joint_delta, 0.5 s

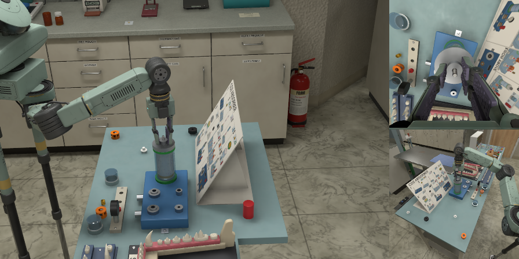R joints 56 109 -72 83 -72 109 -88, 743 -109 203, 0 0 -100, 86 50 0, 26. Torso joints 612. Base. Camera 1231 -1505 1090, -23 83 -50, 97 24 -3

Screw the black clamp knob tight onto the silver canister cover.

R498504502494502504498511 B500500500
